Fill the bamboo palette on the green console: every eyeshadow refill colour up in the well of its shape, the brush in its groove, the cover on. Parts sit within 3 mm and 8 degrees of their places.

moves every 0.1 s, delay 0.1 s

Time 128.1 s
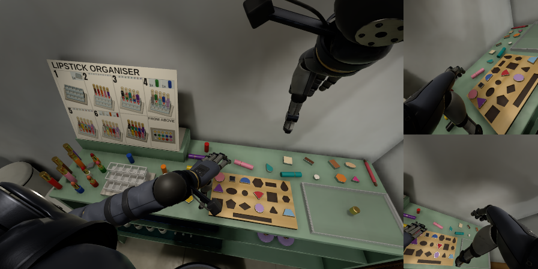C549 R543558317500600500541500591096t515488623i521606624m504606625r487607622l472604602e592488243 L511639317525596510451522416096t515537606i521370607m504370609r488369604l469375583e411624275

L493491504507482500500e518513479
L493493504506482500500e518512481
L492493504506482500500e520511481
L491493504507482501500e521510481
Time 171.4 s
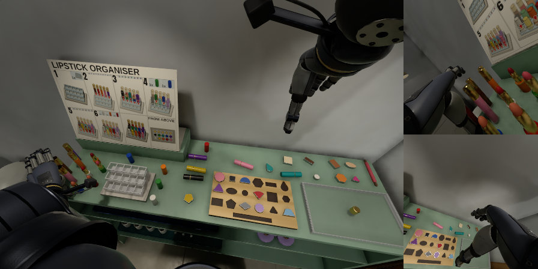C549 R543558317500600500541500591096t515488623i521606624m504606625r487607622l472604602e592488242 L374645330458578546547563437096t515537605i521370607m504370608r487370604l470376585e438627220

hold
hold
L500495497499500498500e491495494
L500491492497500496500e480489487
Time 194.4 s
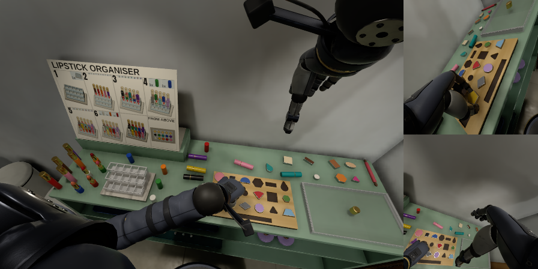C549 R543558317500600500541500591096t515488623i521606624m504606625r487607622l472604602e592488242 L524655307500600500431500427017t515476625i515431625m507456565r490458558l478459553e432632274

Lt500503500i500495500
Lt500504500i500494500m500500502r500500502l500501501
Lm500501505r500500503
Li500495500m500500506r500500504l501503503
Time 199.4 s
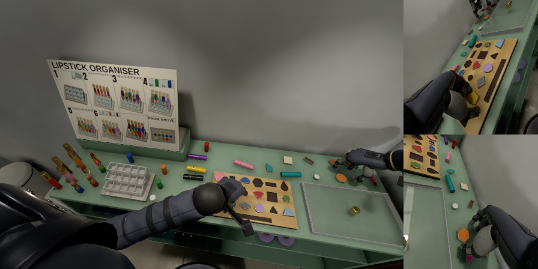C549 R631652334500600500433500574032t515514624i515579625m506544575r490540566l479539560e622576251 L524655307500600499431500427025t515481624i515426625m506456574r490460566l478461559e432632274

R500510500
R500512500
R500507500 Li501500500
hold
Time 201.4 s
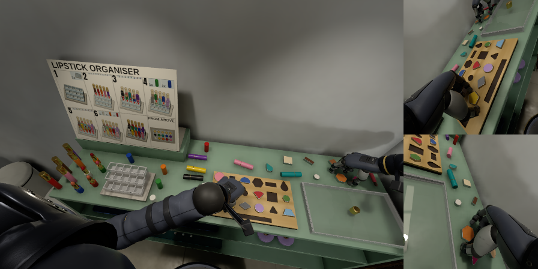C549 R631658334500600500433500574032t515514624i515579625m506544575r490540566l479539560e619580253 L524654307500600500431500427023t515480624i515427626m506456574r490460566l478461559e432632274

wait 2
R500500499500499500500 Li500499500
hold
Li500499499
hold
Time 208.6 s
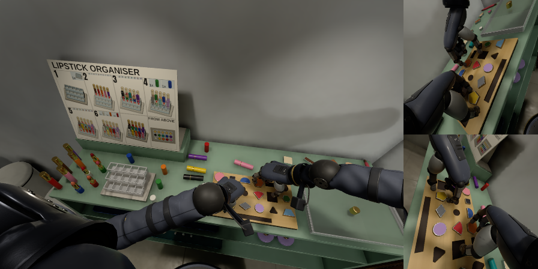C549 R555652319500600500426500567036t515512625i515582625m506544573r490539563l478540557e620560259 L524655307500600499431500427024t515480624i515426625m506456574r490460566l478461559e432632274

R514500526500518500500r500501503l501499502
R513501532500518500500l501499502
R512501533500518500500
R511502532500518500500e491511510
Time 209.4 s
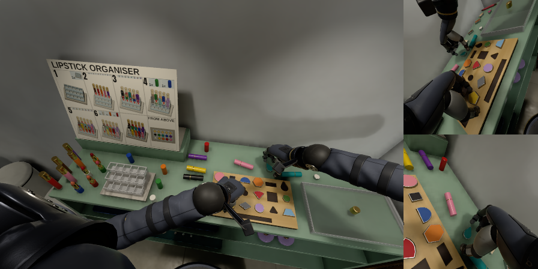C549 R565653342500600499468500595035t515513625i515581625m506544574r491540566l479539560e616568262 L524654307500600499431500427024t515480624i515426625m506456574r490460566l478461559e432632274

R502504505
hold
hold
R500506500t500504500i500496500 Li500501500
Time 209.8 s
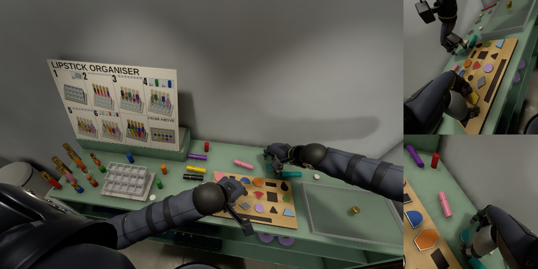C549 R566655345500600500472500596035t515513625i515581625m506544574r491540566l479539560e615571263 L524654307500600499431500427024t515480624i515426625m506456574r490460566l478461559e432632274

R500511501i500495500
R500508500t500504500i500495500
R500503500t500504500i500495500
Rt500504500i500495500
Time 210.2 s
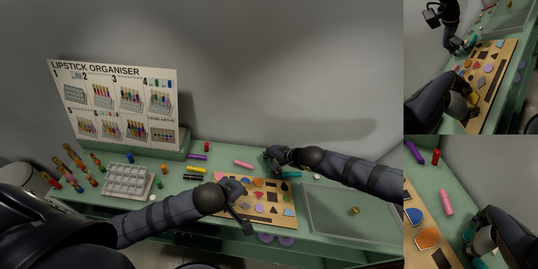C549 R566658345500600500472500596028t515517625i515576625m506544574r491540566l479539560e614573263 L524654307500600499431500427024t515480624i515426625m506456574r490460566l478461559e432632274

Rt499504500i500495500
Rt500504500i500495500 Li500501500
Rt500504500i500495500
Rt500501500i500499500
Rt500505499i501495499r500500499l500500499
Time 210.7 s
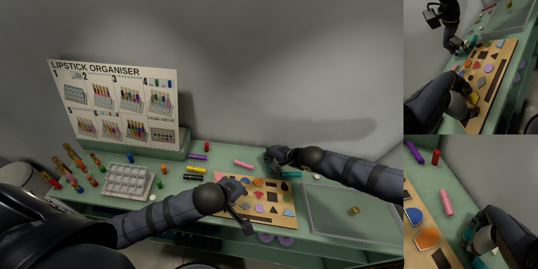C549 R566658345500600500472500596022t515521625i515571626m506544574r491540566l479539560e614573263 L524654307500600499431500427024t515480624i515426625m506456574r490460566l478461559e432632274

R500499499t500507498i501493498m500500497r500500497l500500497
R501492497500502499500t501508498i501492498 Li501501500
R503486493500504499500m500500497r500500497
R507486484500509500500m500500497r499500497l501501498
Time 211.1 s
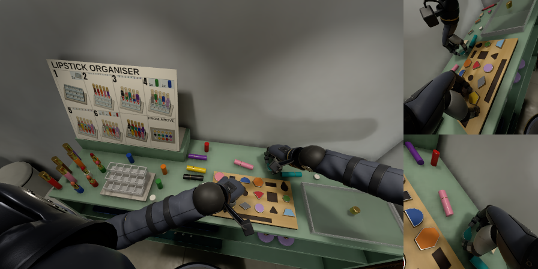C549 R566656344500600500474500597020t515522624i515570625m506544571r491540564l479539557e614572262 L524654307500600499431500427024t515480624i515426625m506456574r490460566l478461559e432632274

R509489477500514501500t500507499m500500497l501501498 Li500501500
R511494472500517500500m500500497r500500497l500501498
R512497472500518500500
R511500473500517500500m500500497r500501498l500501498e510504481
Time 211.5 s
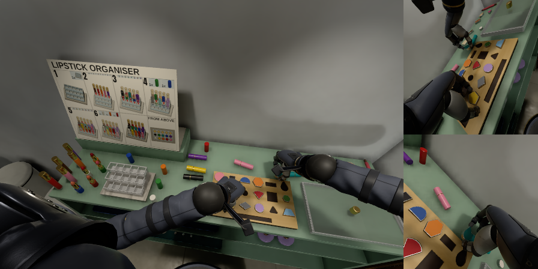C549 R570652334500600500496500600020t515521624i515570625m506544568r490540560l479540555e621573254 L524654307500600499431500427024t515480624i515426625m506456574r490460566l478461559e432632274

R510501476499515500500e507503485
R507503484499510500500
R503506491500505500500t501507499r500501499 Li499501500
hold
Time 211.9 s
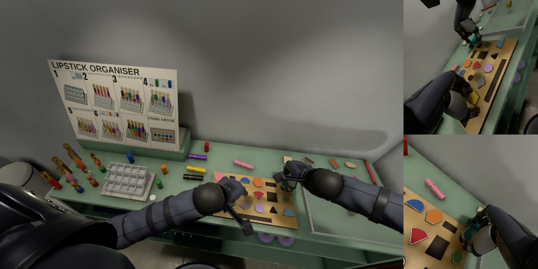C549 R574653325500600500515500599020t515521624i515570625m506544565r490541559l479541553e624576246 L524655307500600499431500427024t515480624i515426625m506456574r490460566l478461559e432632274

R500502499
hold
hold
R500503500499501500500
R500505500
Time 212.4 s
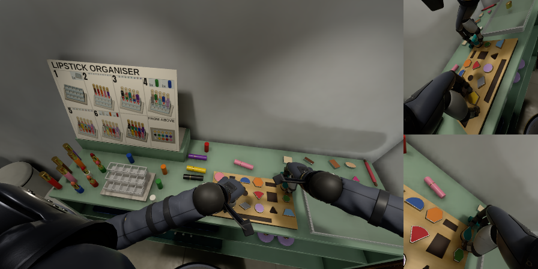C549 R574653324500600500516500599020t515521624i515570625m506544565r490542558l479541553e624577246 L524655307500600499431500427024t515480624i515427626m506456574r490460566l478461559e432632274

Li500500499
hold
hold
hold
Rt500506499i500495499 Li500500501
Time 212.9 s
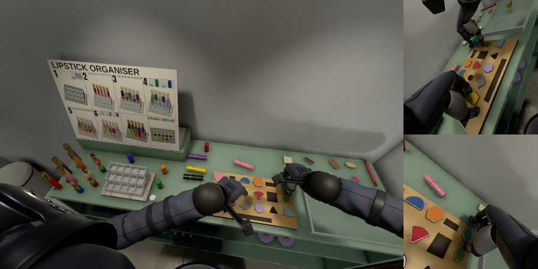C549 R574655324500600500517500599020t515521624i515570625m506544565r490542558l479541553e624578246 L524655307500600499431500427024t515480624i515427625m506456574r490460566l478461559e432632274

R500500501t500502500i500498500 Lt501500500
Rt500499500i500501500
Rt500498500i500502500
Rt500496500i500503500 Li500499500
Ri500503500
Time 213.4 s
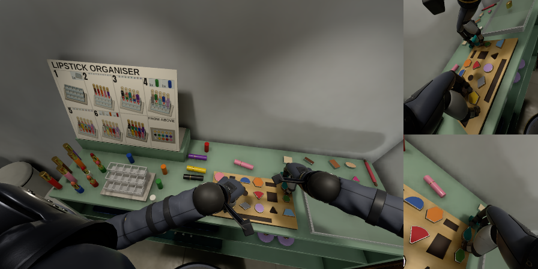C549 R574655324500600500516500599023t515520624i515571625m506544565r490542558l479541553e624578246 L524655307500600499431500427024t515480624i515427625m506456574r490460566l478461559e432632274

hold
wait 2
Ri500501500m500500502r500499502l500499501
R500498501
R500495501r500500501
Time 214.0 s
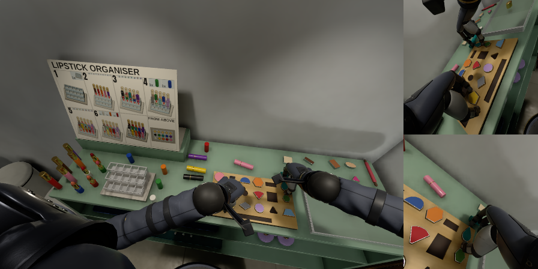C549 R574655324500600500516500599027t515517624i515575625m506544565r490542559l479541553e624578246 L524655307500600499431500427024t515480624i515426625m506456574r490460566l478461559e432632274

R500493501t500501500m500500503r500500502l500500502
R500495500i500501500m500500505l501499503
Rm500500505l501498503
Rm500500504r500500502l501499503
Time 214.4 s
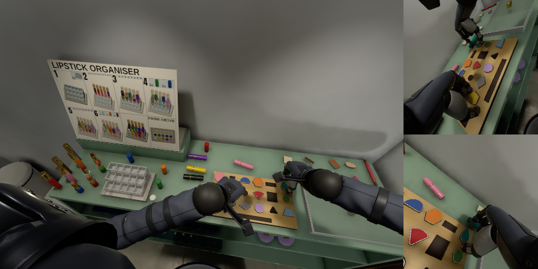C549 R574653325500600500516500599027t515517624i515575625m506544569r490541561l479540555e624577246 L524655307500600499431500427024t515480624i515426625m506456574r490460566l478461559e432632274

Rl500500502
R501500501t500497500i500503500m500500502r500500502
R503498505r500500502l500500501
R505495511500501500500l500500501 Li499499500
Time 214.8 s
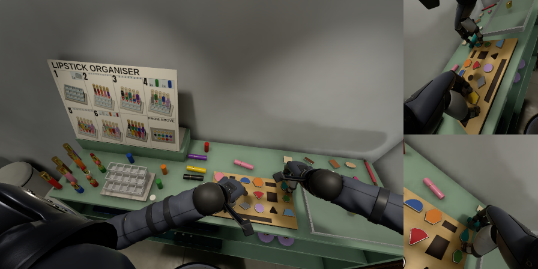C549 R574653325500600500517500599028t515517624i515577625m506544573r490541563l479539558e624577246 L524655307500600499431500427024t515480624i515426625m506456574r490460566l478461559e432632274

R509495521500502500500r500500502l500500501
R513497532500503500500e492495517
R516499539500504500500r500499501e489494522
R518501541500504500500
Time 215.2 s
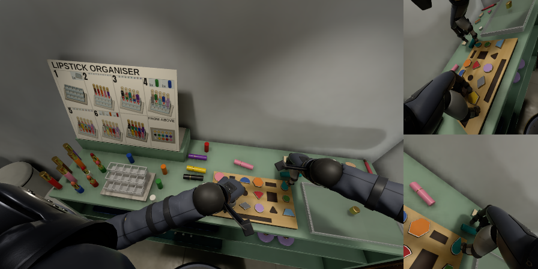C549 R578651334500600499519501598031t515515624i515579625m506544574r490541566l479539559e622575251 L524655307500600499431500427024t515480624i515426625m506456574r490460566l478461559e432632274

R516503537500504500500
R514506531501503500500
R510509521501502499500
R505509512
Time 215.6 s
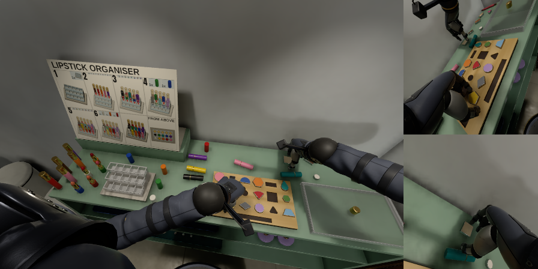C549 R585652350500600499525501597031t515515624i515579625m506544574r490540566l479539559e616575260 L524654307500600499431500427024t515480624i515426625m506456574r490460566l478461559e432632274

R502505505
Li501500500
hold
R500500500
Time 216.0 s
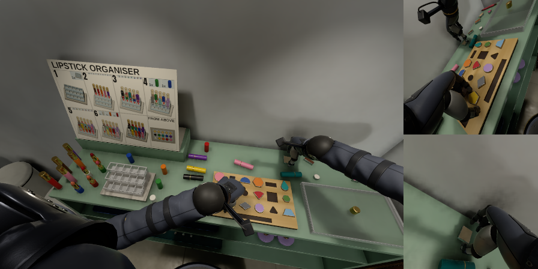C549 R587655353500600500525500597031t515515624i515579625m506544574r490540566l479539559e614577262 L524654307500600499431500427024t515480624i515426625m506456574r490460566l478461559e432632274

R500501500500501500500t500504500i500496500
R500507500t500505500i500495500
R501512500500500501500t500505500i500495500 Li499500500
R500509500t500504500i500495500
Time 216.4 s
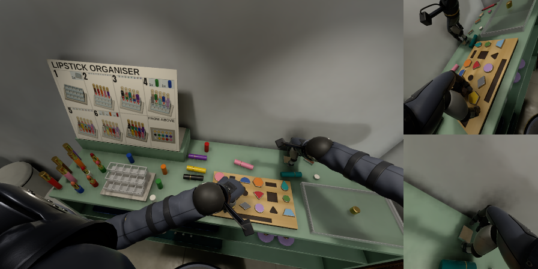C549 R587657353500600500526500596026t515518624i515575625m506544574r490540566l479539559e613578262 L524654307500600499431500427024t515480624i516426625m506456574r490460566l478461559e432632274

Rt500504500i500495500
Rt500504500i500495500
Rt500504500i500495500 Li500501501
Rt500504500i500495500
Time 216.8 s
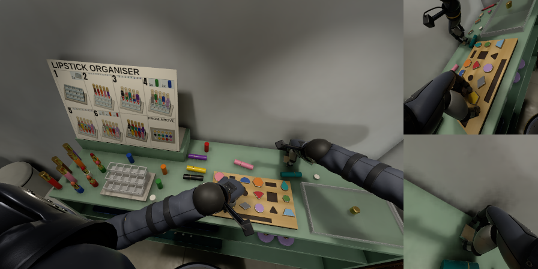C549 R587658353499600500526500597020t515522624i515570625m506544574r490540566l479539559e613579262 L524654307500600499431500427024t515480624i515426625m506456574r490460566l478461559e432632274

Rt500501500i500498500
Rt500506499i501494499m500500498r500501498l500500498
Rm500500497r500500497l501500497 Li500500499
R500499499t500508498i501492498m500500497
R498492497m500500497r500500497l501501497e504493498
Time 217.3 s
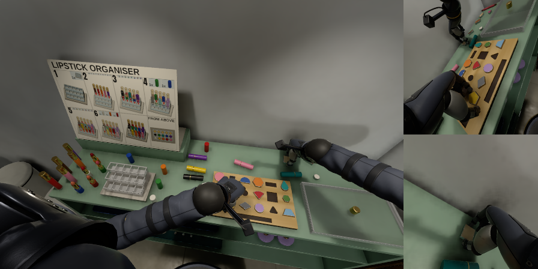C549 R587658353499600500526500597018t515523624i515569626m507544572r491540564l479539557e613579262 L524654307500600500431500427024t515480624i515426626m506456574r490460566l478461559e432632274

R495485493m500500497r500500497e507489496
R487482481500499500500t501507499m500500497l500500498e512490490 Li499500500
R480485469500497500500m500500497r499501497l500501498e515493484
R475491461500497500500e514498482
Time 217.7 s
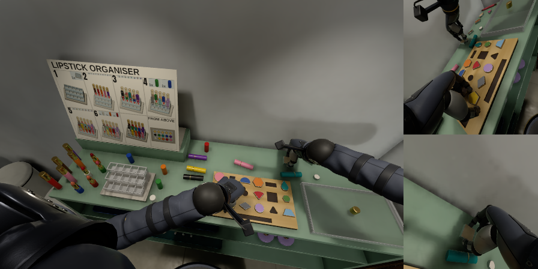C549 R583652347500600500525500597018t515523624i515568625m507544568r491540561l479540555e616575259 L524654307500600499431500427024t515480624i515426625m506456574r490460566l478461559e432632274

R471497457500497500500m500500497e511503482
R470501456499496500500e508506484
R470502457499496500500e506507486
R472504459499497500500e504507489
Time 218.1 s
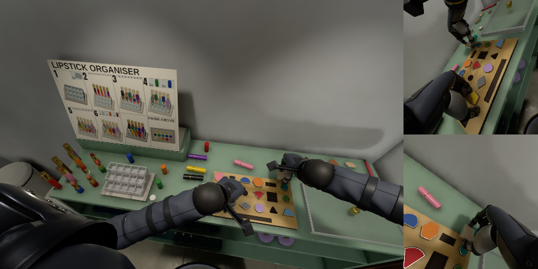C549 R571651329500600500520500598018t515523624i515568625m507544565r490541559l479541553e621576252 L524655307500600499431500427024t515480624i515426625m506456574r490460566l478461559e432632274

R476504465500497500500e502507492 Li500501500
R482506475
R490507485499499500500
R495505493499499500500
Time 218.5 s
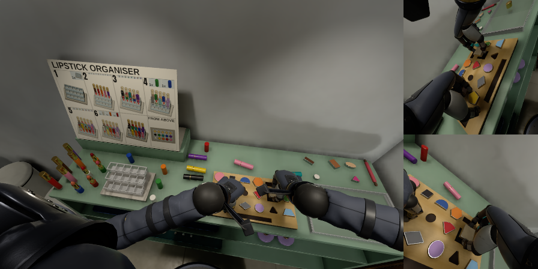C549 R561653315500600500516500599018t515523624i515568625m507544565r490541559l479541553e622580248 L524654307500600499431500427024t515480624i515426625m506456574r490460566l478461559e432632274

hold
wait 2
R500500500
R501501499500501501500 Li501500500
R501503499
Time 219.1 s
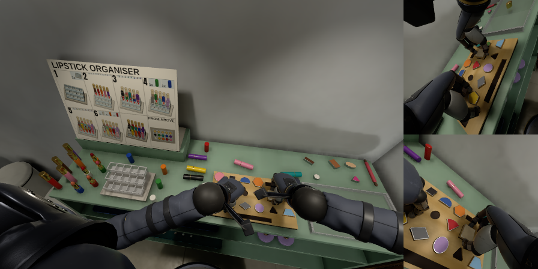C549 R561654314500600500516500599018t515523624i515568625m507544565r490541559l479541553e622581247 L524654307500600499431500427024t515480624i515426625m506456574r490460566l478461559e432632274

R500503500
hold
hold
Li499500501
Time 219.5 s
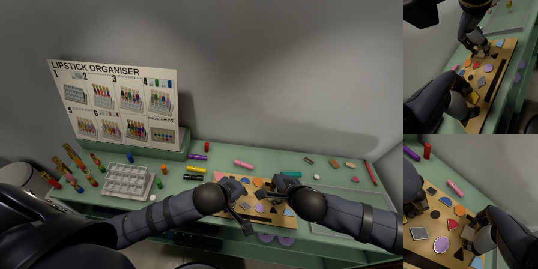C549 R561655314499600500517500599018t515523624i515568625m507544565r490541559l479541553e622581247 L524654307500600499431500427024t515480624i516426625m506456574r490460566l478461559e432632274

hold
Rt501506499i501495499r500501499
Rt500502500i500498500
Rt500499500i500501500r500499500
Rt500498500i500502500r500499500 Li500500499
Rt500497500i500504500
Rt500496500i500504500
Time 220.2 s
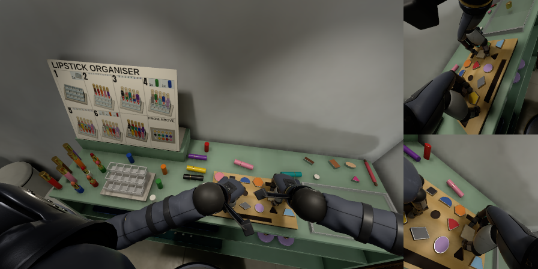C549 R561654314499600500517500599020t515522625i515569625m507544565r490541559l479541553e622581247 L524654307500600499431500427024t515480624i515427626m506456574r490460566l478461559e432632274

Rt500497500 Li499500500
Ri500503500
Ri500501500
Ri500501500m500500503r500500502l500500502
Rt500501500m500500506r500499503l500500503
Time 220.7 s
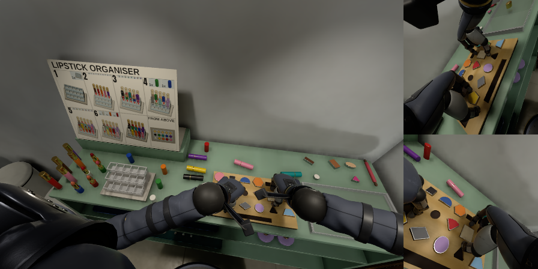C549 R561655314499600500517500599026t515518625i515574625m507544565r490541559l479541553e622581247 L524654307500600499431500427024t515480624i515426625m506456574r490460566l478461559e432632274

Rr500500502
Rr500500502
R501499500t500505500i500496500m499500504r500500505l500498504
R503494503500501500500t500504499r500500504
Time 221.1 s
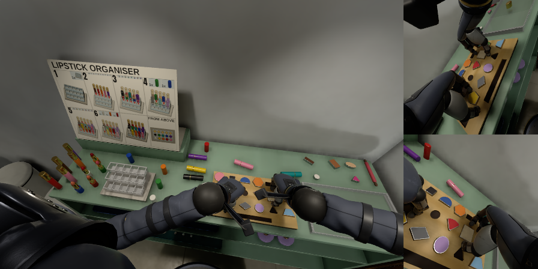C549 R561655314499600500517500599025t515519625i515574625m507544571r490540562l478541556e622581247 L524654307500600499431500427024t515480624i515427625m506456574r490460566l478461559e432632274

R508488507500503500500t500507499i500493499m500500499r500501500l501499500 Li500499500
R520489517500508499500t500507499i500493499m500500497r500500497
R532493526500513500500t500499500i500499500m500500501r500500501l500500501e501491504
R538497531500515500500t500503500i500496500m500500501r500500501l500500501e500491506
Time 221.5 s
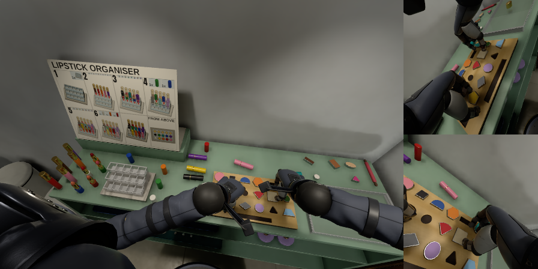C549 R565651318500600500523500597015t515526624i515568625m506543571r490541563l479539558e623579247 L524654307500600499431500427024t515480624i515426625m506456574r490460566l478461559e432632274

R541498534500516500500t500498501i500502501m500500502r500500502l500500502
R541500534500516500500m500501502r500500501
R541501533500516500500
R541503533500517499500t500499500e491500515
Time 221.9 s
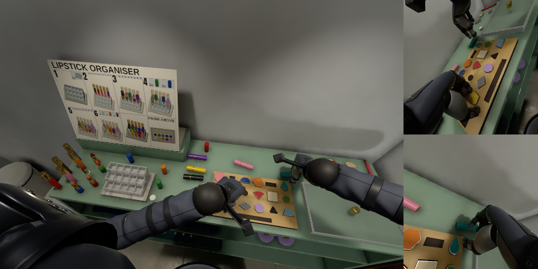C549 R583650332499600500545501589015t515525624i515568626m506543573r490540565l479539559e622577250 L524655307500600499431500427024t515480624i515426625m506456574r490460566l478461559e432632274

R541504533500517499500e488500518
R539505532500515499500e486502518
R534507528501513500500e485504518
R524508520501510500500
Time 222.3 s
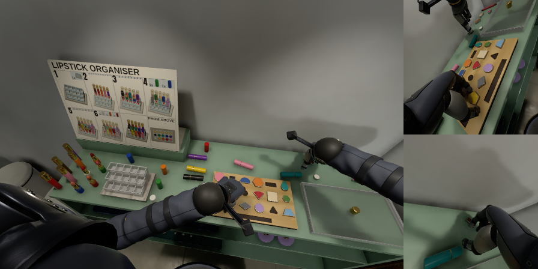C549 R601652347499600499566501575017t515525624i515569626m506544574r490540566l479539560e616578258 L524655307500600499431500427024t515480624i515426625m506456574r490460566l478461559e432632274

R515507512501506499500
R506505505 Li500501500
R502502501
hold
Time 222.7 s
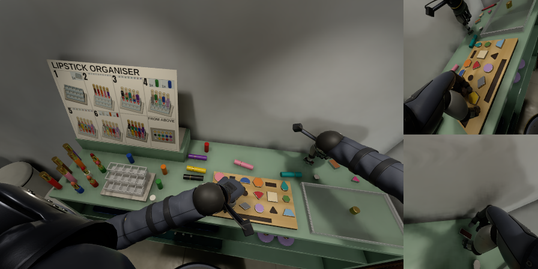C549 R608655353499600500573501568017t515525624i515569626m506544574r490540566l479539560e612580262 L524655307500600499431500427024t515480624i515426625m506456574r490460566l478461559e432632274

hold
R500506500500501500500t500505500i500494500
R500512499
R500509500t500505500i500493500
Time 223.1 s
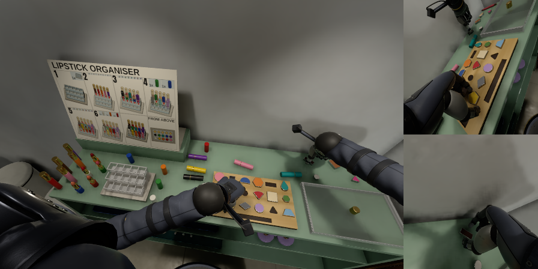C549 R608657353499600500573500568014t515527624i515567626m506544574r490540566l479539560e612580262 L524655307500600499431500427024t515480624i515426625m506456574r490460566l478461559e432632274

Rt500504500i500493500
Rt500504500i501493500
Rt500504500i501493499
Rt500502500i501494500
